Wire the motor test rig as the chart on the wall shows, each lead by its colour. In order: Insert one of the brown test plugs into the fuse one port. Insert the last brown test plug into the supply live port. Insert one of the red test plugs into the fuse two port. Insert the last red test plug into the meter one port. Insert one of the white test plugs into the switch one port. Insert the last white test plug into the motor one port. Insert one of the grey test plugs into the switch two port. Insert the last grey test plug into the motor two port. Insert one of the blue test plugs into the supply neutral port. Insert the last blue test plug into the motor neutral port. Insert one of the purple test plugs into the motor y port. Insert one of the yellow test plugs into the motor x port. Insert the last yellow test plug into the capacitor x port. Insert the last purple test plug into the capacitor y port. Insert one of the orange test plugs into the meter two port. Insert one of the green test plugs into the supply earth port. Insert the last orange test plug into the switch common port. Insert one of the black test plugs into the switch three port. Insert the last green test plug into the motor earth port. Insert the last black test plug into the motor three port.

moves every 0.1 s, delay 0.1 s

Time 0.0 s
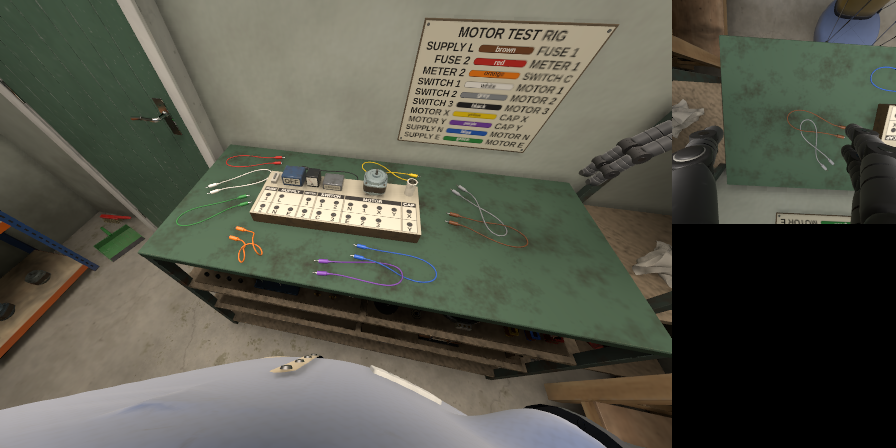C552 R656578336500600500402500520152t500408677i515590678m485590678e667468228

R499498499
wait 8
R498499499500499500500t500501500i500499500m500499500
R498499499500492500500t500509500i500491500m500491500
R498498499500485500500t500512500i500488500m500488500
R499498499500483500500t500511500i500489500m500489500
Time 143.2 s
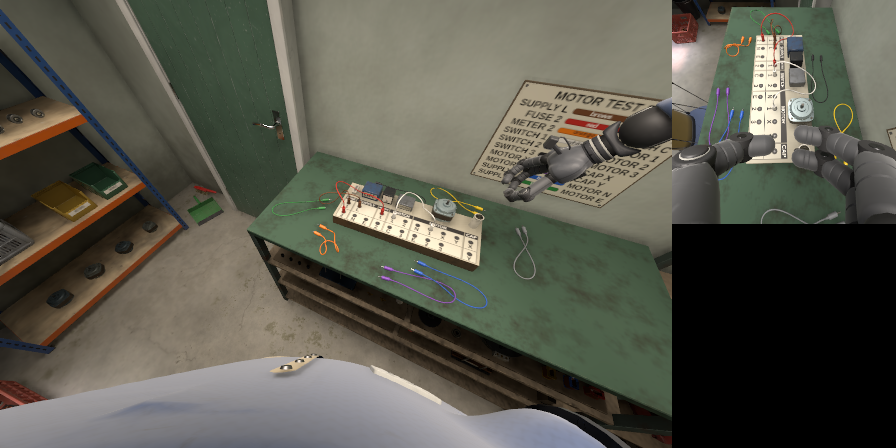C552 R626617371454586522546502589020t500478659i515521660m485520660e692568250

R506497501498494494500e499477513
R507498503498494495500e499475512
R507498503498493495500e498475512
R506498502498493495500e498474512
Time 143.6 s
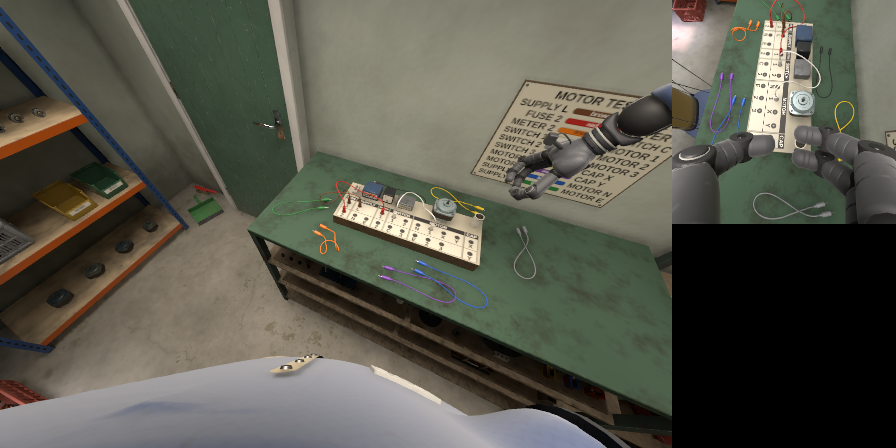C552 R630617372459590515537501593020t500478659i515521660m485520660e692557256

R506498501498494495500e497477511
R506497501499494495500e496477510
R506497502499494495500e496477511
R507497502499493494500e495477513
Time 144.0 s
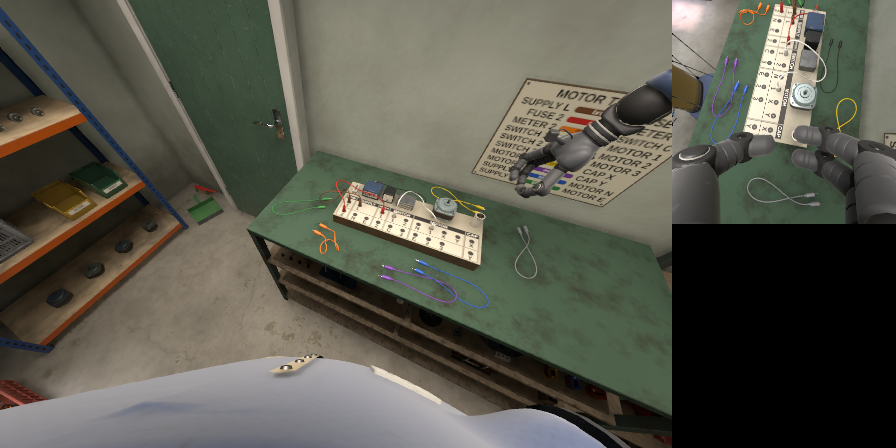C552 R633616373464593509528501596020t500478659i515521660m485520660e690545260

R510498503499490493500e493472516
R513499504499487491500e491469518
R515498505500486490500e490468517
R515498504500486490500e490472516
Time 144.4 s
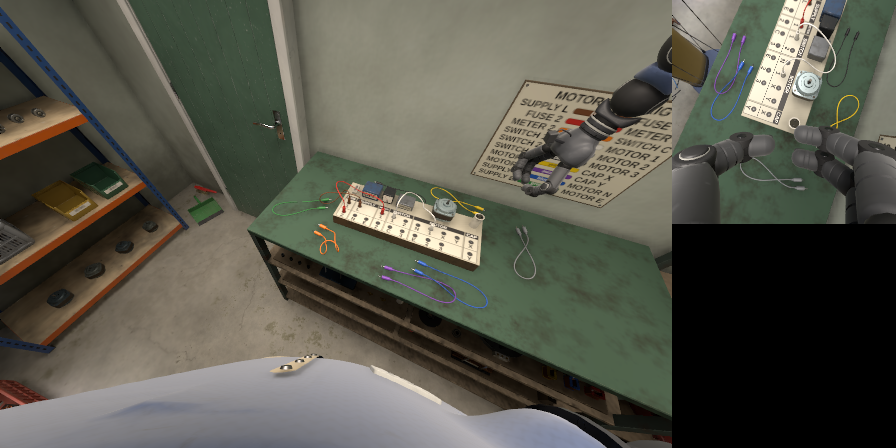C552 R640617375474597503510500600020t500478659i515521660m485520660e687532267

R515497504500486491500e489474517
R516498504500485490500e489476516
R527498507502475486500e489477514
R540499511505464482500e490480512
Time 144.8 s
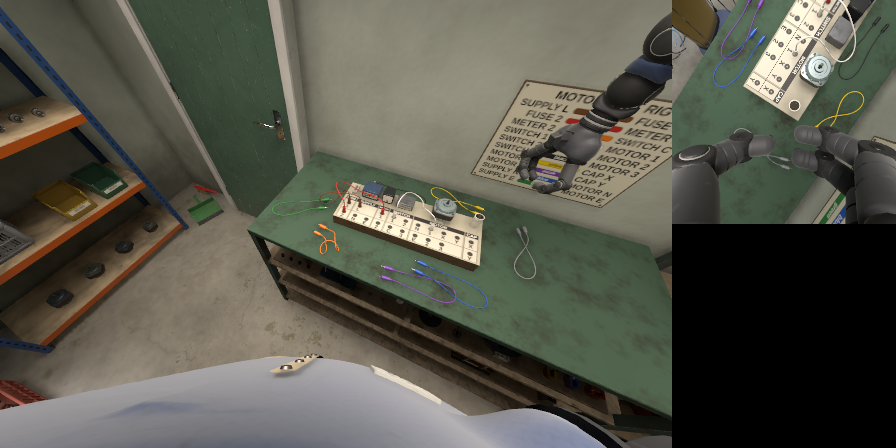C552 R650616377490600499480499598020t500478659i515521660m485520660e682521273

R545501511506460484500e497490501
R544503510506460489500e503500493
R542508509506461493500e506506489
R539518509505462495500e506511492
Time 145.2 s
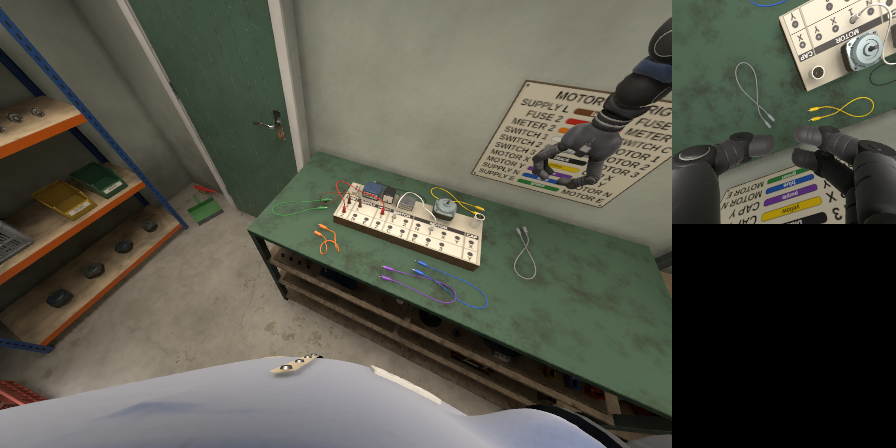C552 R671619382506600507428500569020t500478659i515521660m485520660e683518271

R535528509503463498500e506515494
R528541507502466499500e505520500
R520551505502469499500e504523504
R511559502502473499500e503526507
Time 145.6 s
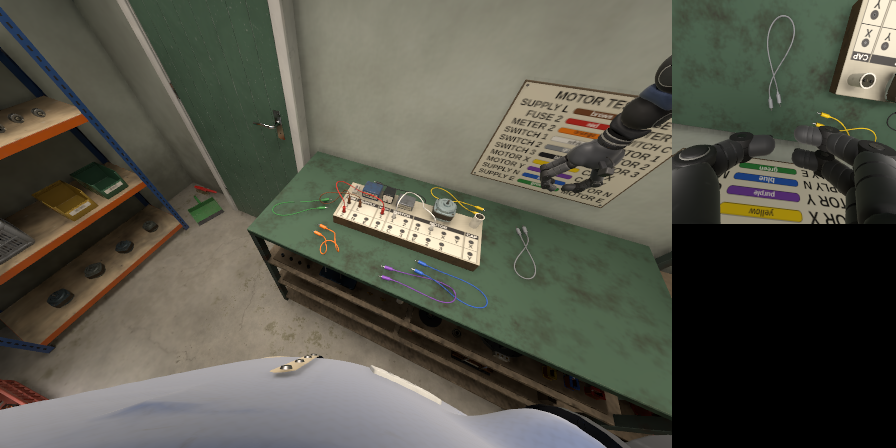C552 R684637386503599511403500523020t500478659i515521660m485520660e684525271

R503561500502478500500e501525510
R500562499501483500500
R498556499501487500500
R498543499502491500500
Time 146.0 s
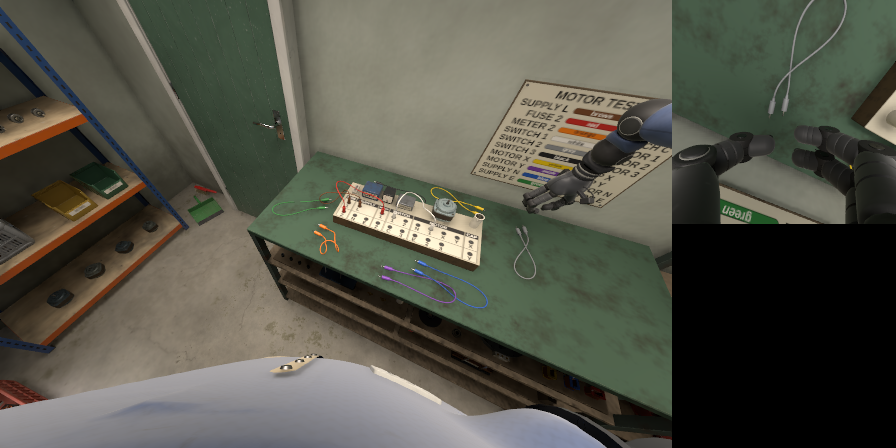C552 R686663386500599511400500495020t500478659i515521660m485520660e684535275

R498528499502494500500e502526502
R498513498e502519500
Re501510500
hold
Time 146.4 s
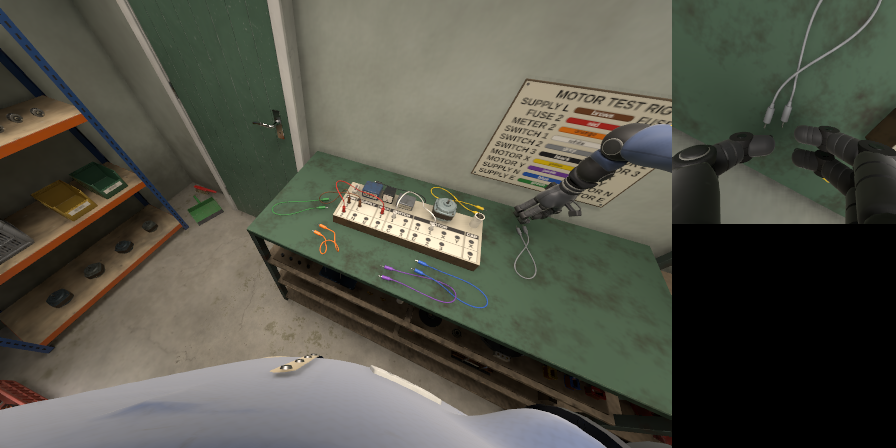C552 R685671386499599512401500490020t500478659i515521660m485520660e684541275

hold
hold
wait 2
R498498500
hold
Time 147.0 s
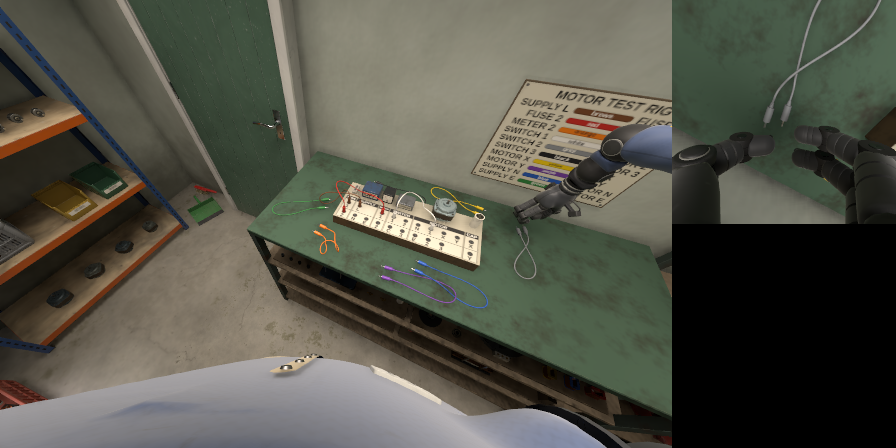C552 R685671386499599512401500490020t500478659i515521660m485520660e685541275

R498498499
hold
hold
R498505494500504500500e500504502
R498513489500509500500e501507500
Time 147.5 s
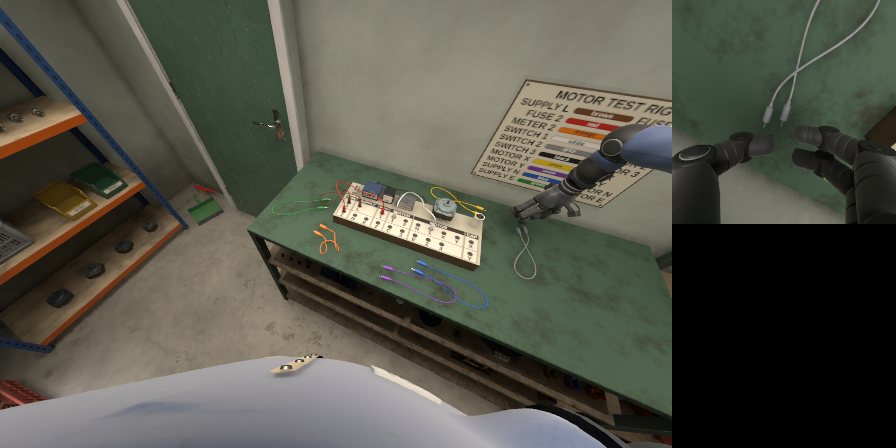C552 R685671386499599512400500491020t500478659i515521660m485520660e685542275

R498522484500513500500
R498528482500514500500
R499526487500511500500
R498522493500505500500
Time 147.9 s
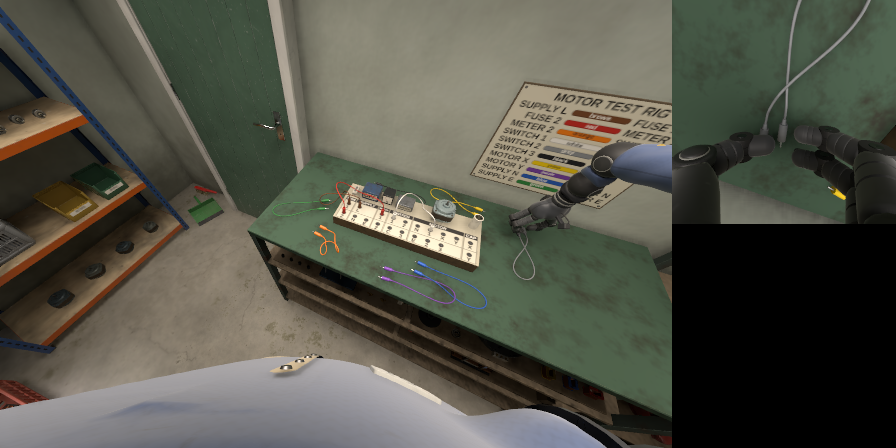C552 R685684380501599512400500510020t500478659i515521660m485520660e686549272

R498515497
R499508499
hold
R499502499
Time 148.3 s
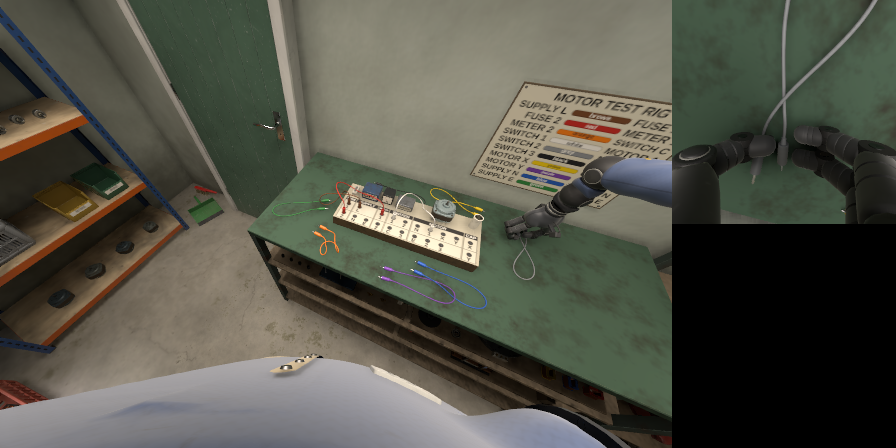C552 R685690379502599512401500512019t500479658i515520659m485520660e686551273

Rt500498501
R499502499500500500500
Rt500498502
Rt500502502i500497502m500496500
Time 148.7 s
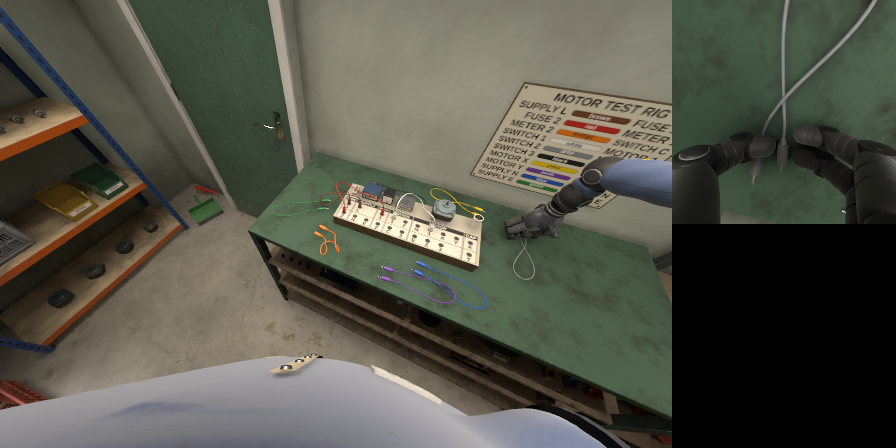C552 R685690379502599512401501512019t500479657i515520659m485520660e686551273

Rt500503501i500496501m500495500
Rt500504501m500495500
Rt500503501i500496501m500495500
Rt500503501i500496501m500495500
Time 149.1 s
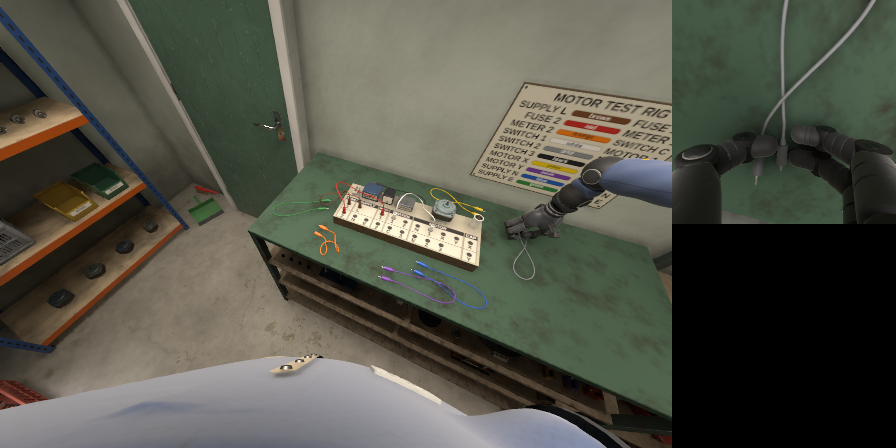C552 R685690379502599512401501512011t500482658i515516659m485516660e686551273

Rt500503501m500495500
Rt500498501i500496501m500500499
Ri500496501m500501499
hold
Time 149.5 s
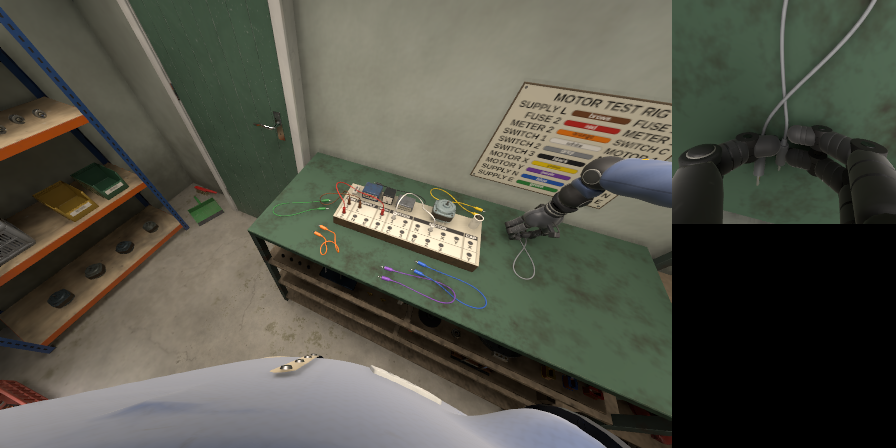C552 R685690379502599512401501512006t500484658i515512659m485513660e686551273

Ri500496501
hold
Ri500496501
Ri500496501
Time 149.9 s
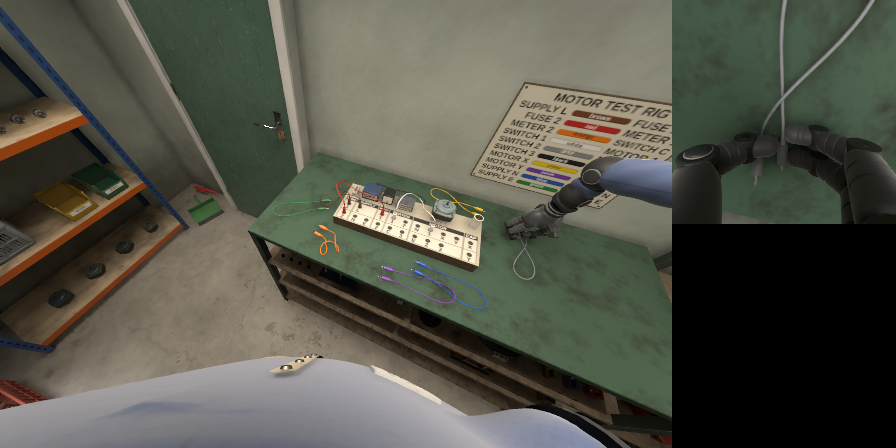C552 R685690379502599512401500512006t500483658i515509659m485514660e686551273

hold
Ri500496501
Ri500496501
Rt500503499i500499500m500499500
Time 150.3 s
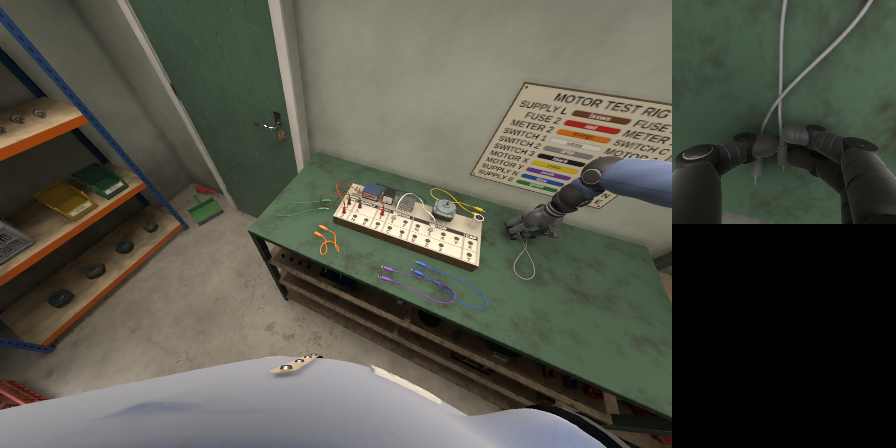C552 R685690379502599512401500512006t500482658i515506659m485514660e686551274

Rt500504498m500498499
R500501498m500497499
R500497498t500504499i500499500
R500493498t500504499
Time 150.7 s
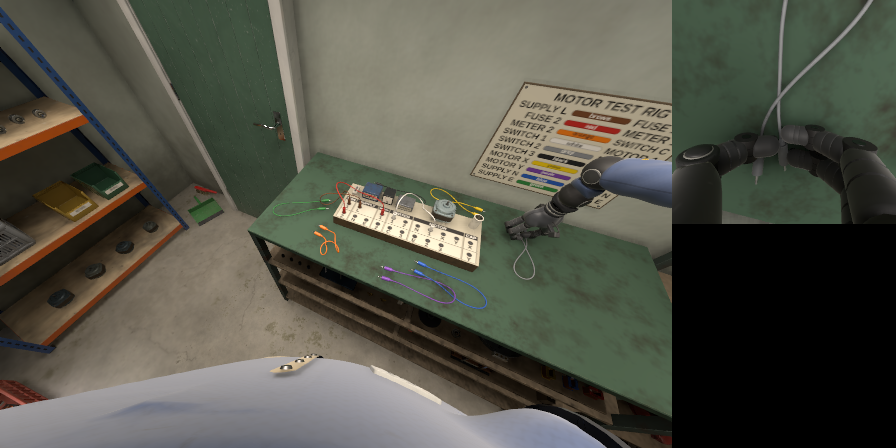C552 R685690379502599512401500512004t500484657i515506659m485514660e686551273

R499488499
R498481499501500500500t500503499i500497499
R499469498502502500500i500498499e503488491
R499457497502503500500e504484487
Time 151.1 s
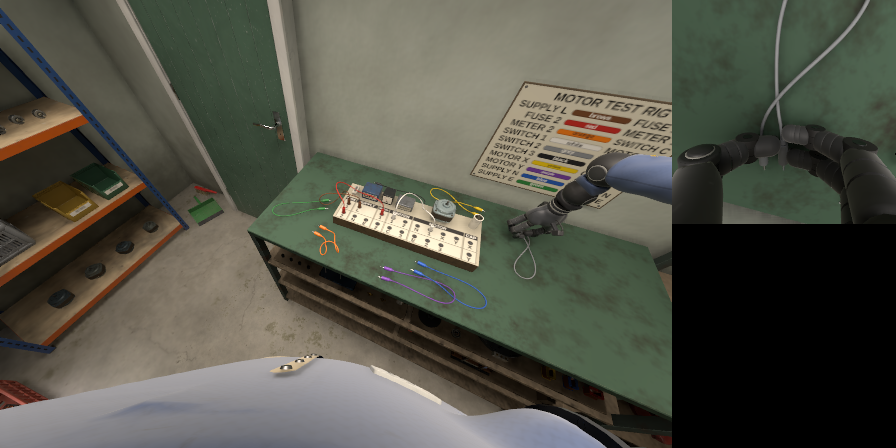C552 R684684379502599513401500513003t500485658i515507660m485514660e687547269

R500447496503504499500e505483482
R500442495503504499500i500497498m500497499e505484480
R500433495503504500500t500504499m500496499e505483478
R499427495503504500500t500504498i500496498m500496498e504482478
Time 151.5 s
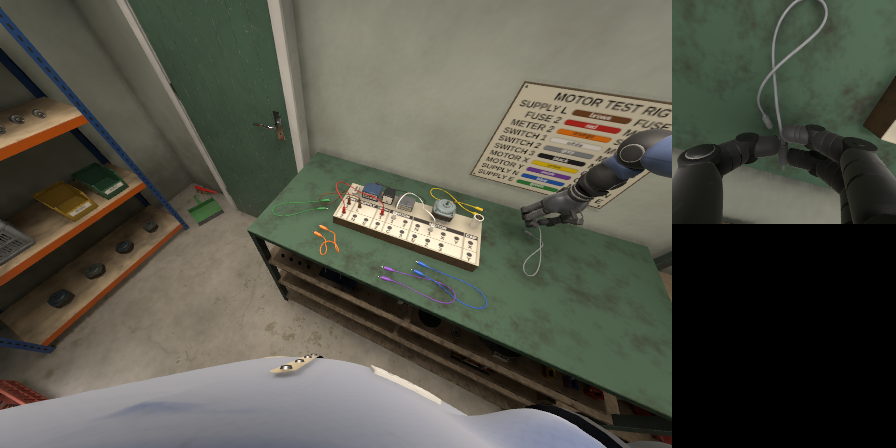C552 R685660378504598518402500519003t500485658i515506660m485514660e690539258

R499422494502505499500t500505498i500495498m500495498e503481479
R499419493502505499500t500506497i500495497m500494497e502482481
R499418493502504499500i500495497e500481486
R500419493502504499500i500495497e499480488
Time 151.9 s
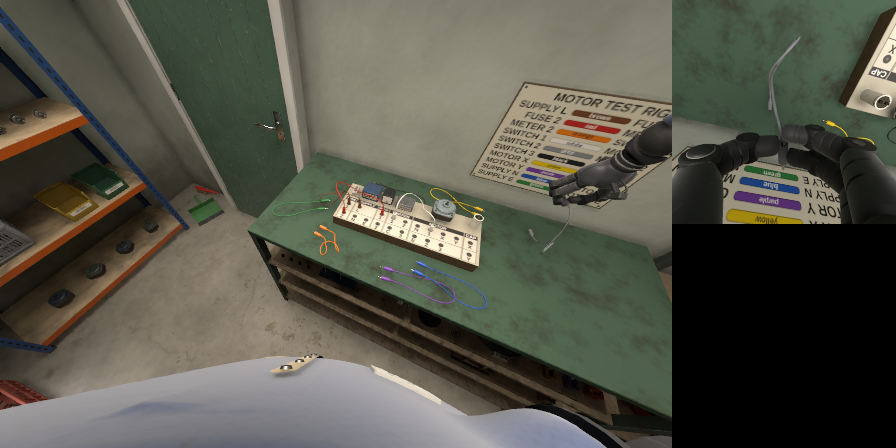C552 R685627375506597523403500525002t500485658i515506660m485514660e692531247

R500433495502504499500e498483493
R499452496501503500500e498488498
R498459497500502500500e498490500
R499460497501502499500e497486500
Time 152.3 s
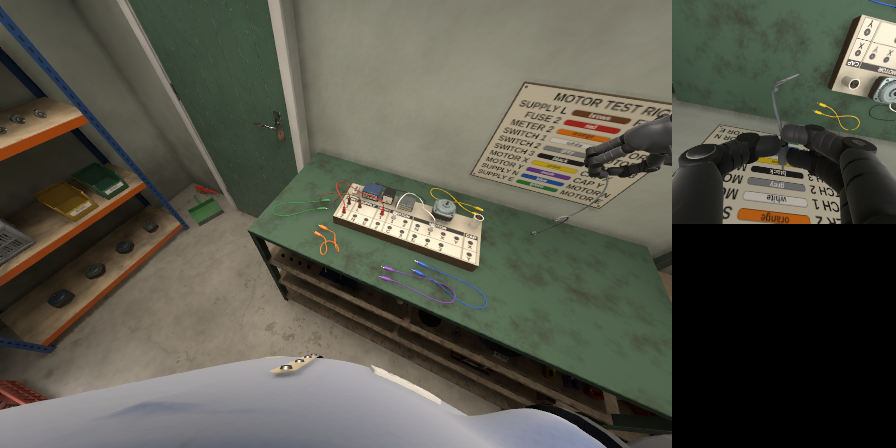C552 R686600373508596526405499530002t500485658i515506660m485514660e691524244

R499460496501502499500e496480496
R498459496501502499500t500505498m500495498e494473496
R498458496501502499500i500496498e492469496
R498458496501502499500t500503499i500497499m500497499e492471495
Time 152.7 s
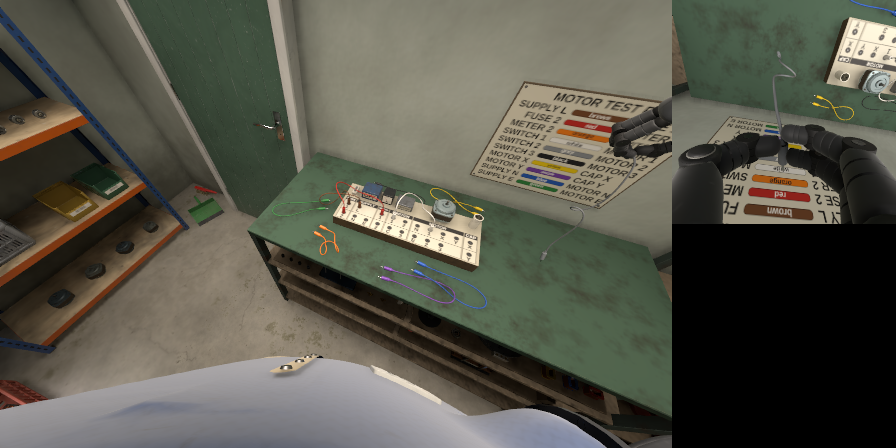C552 R686583372510596528406500533002t500485658i515506660m485514661e688513241

R499456495501503499500e490468495
R499450495502503499500m500496498e488465493
R499445495502503499500e486463493
R499443495502504499500e484462494
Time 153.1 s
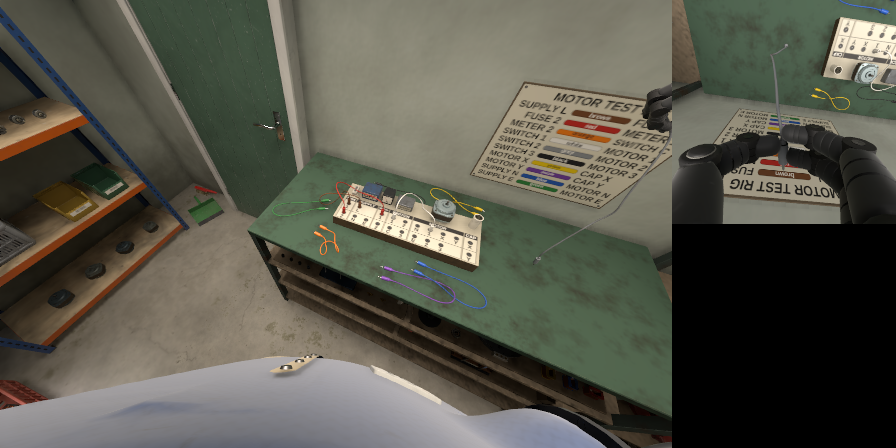C552 R686562370512595530407500537003t500485659i515506661m485514661e683497238

R498441495503504499500e482461493
R498445496503504498500e483466494
R499454496502504498500e485473497
R499473498e491484499
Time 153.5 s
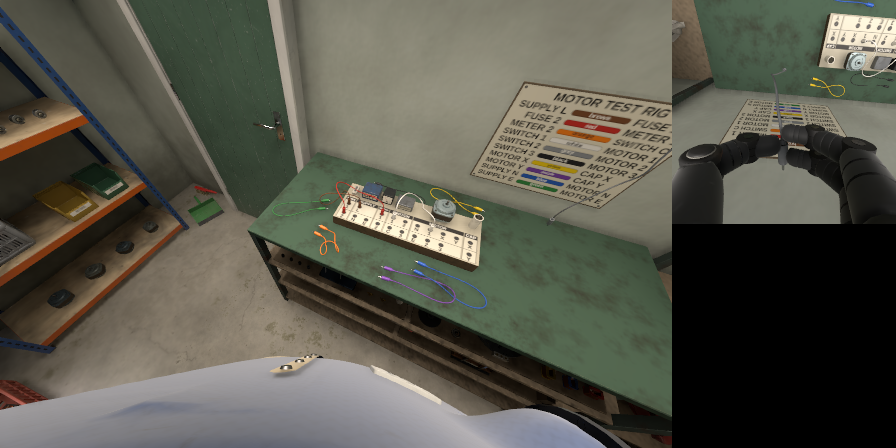C552 R687538368516593533410500543003t500485659i515506661m485514661e676481235

R499490499
hold
hold
hold
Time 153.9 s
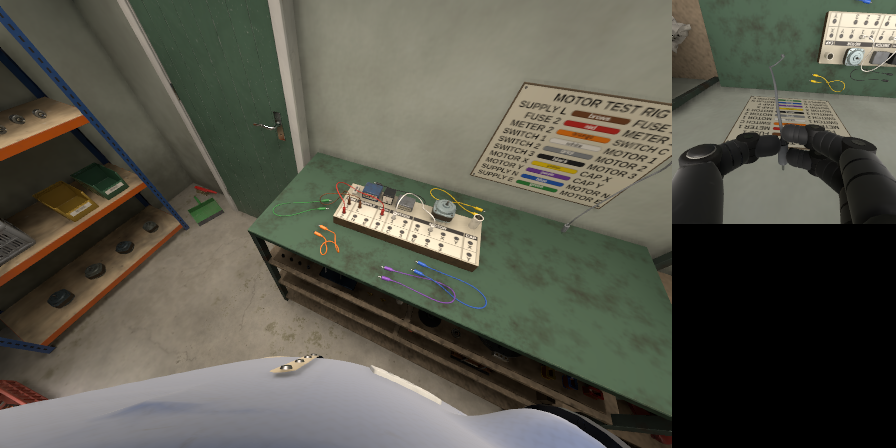C552 R687534368516593533410500544003t500485659i515506661m485514661e675480234

hold
hold
R496497498
hold
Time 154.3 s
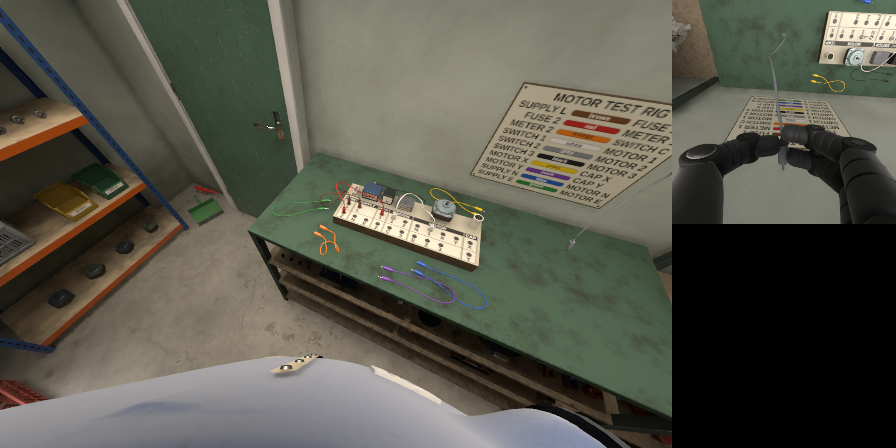C552 R687534368516593533410500544002t500485659i515506661m485513661e675480234

hold
hold
hold
hold
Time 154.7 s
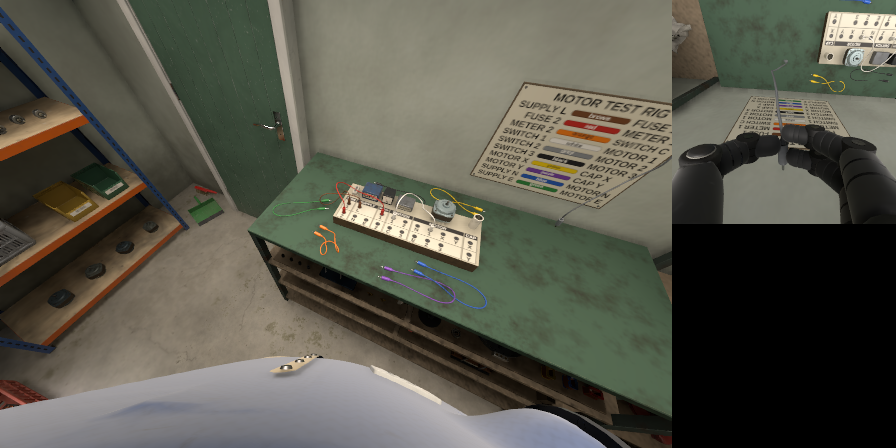C552 R686534368516593533410500544002t500485659i515506661m485513661e674480234

B498504500
B493513500
B487525501
B481536501
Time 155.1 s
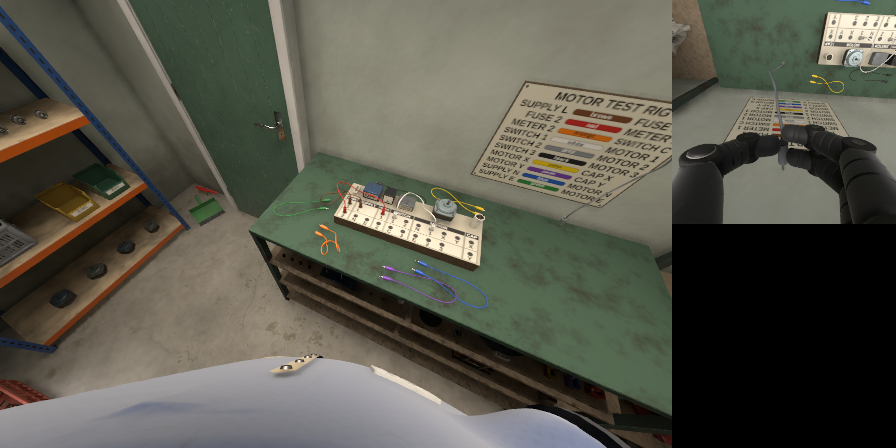C552 R686535368516593533410500544002t500485659i515506661m485513661e670479233

B477545501
B475550501
B473552501
B473551501
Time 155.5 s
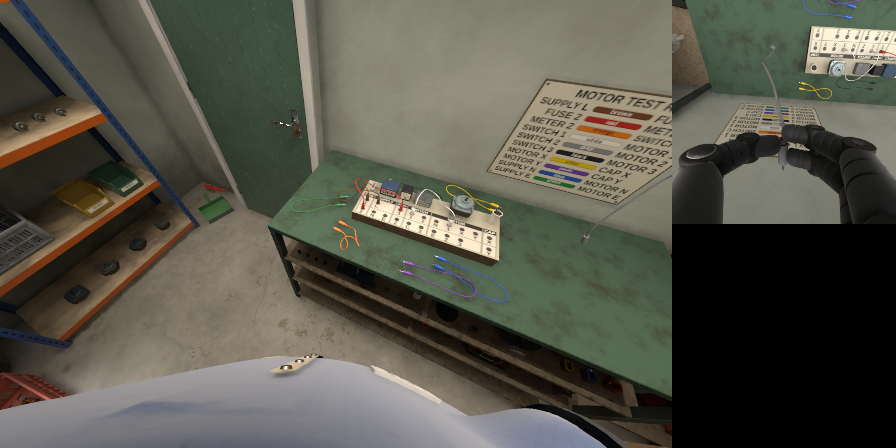C552 R685533368517593533410500544002t500485659i515506661m485513661e671479233

B476546501
B481538501
B485529501
B491516500
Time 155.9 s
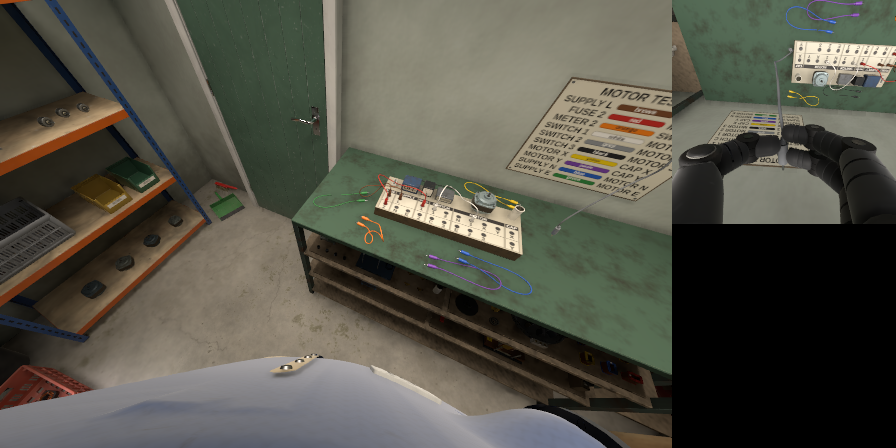C552 R687533368516593533410500544002t500485659i515506661m485513661e675480235

hold
hold
hold
hold
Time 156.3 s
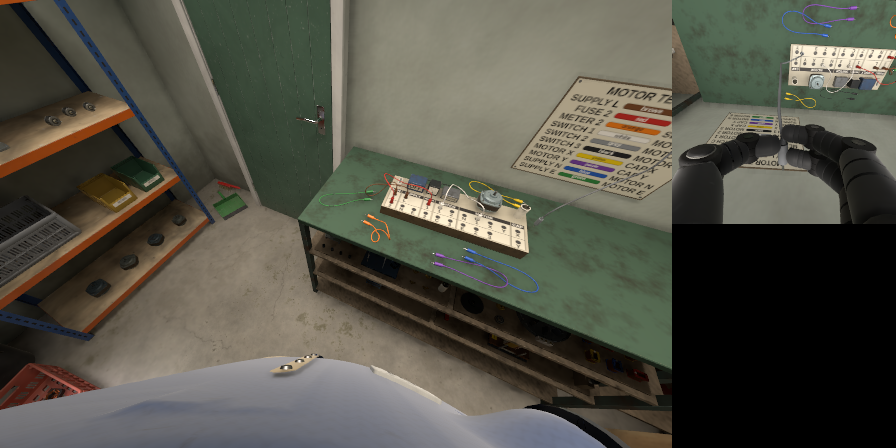C552 R688535368516593533410500544002t500485659i515506661m485513661e675480234

hold
hold
hold
hold
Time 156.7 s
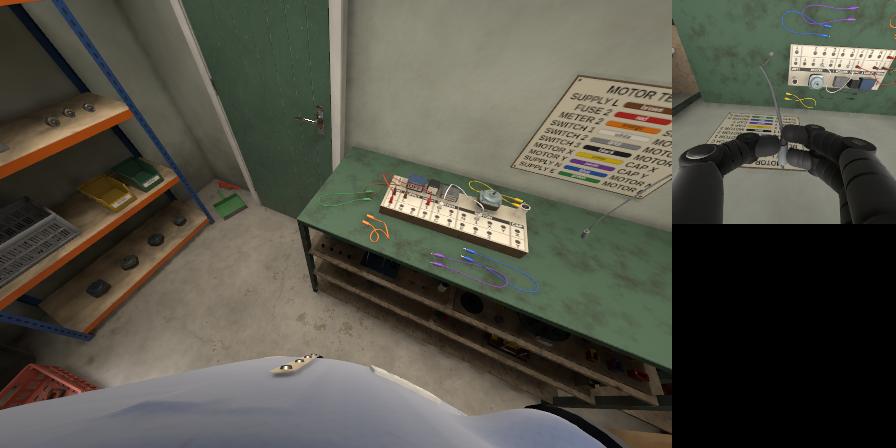C552 R686533368517593533410500544002t500485659i515506661m485513661e675480234

hold
hold
hold
hold
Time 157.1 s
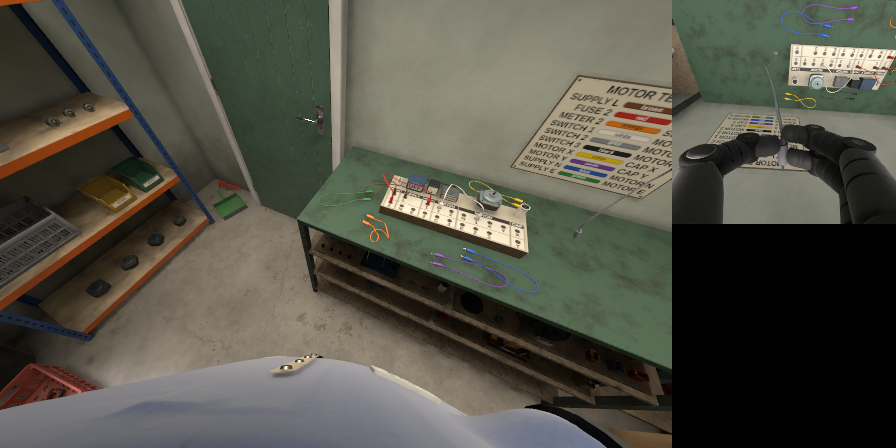C552 R686534368516593533410500544002t500485659i515506661m485513661e674480234

hold
R494498499
R489498499
R482498500
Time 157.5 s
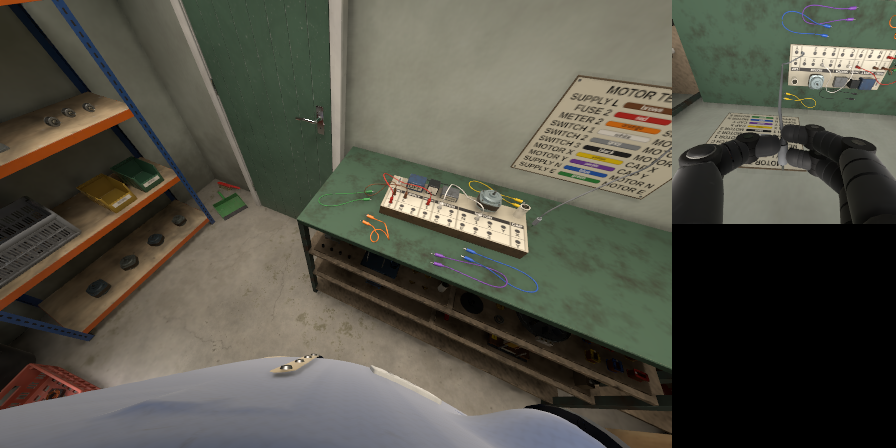C552 R685534368516593533410500544002t500485659i515506661m485513661e674479234

R476498500e498497502
R468498500e497495502
R462498500e496495504
R455498500e495494507
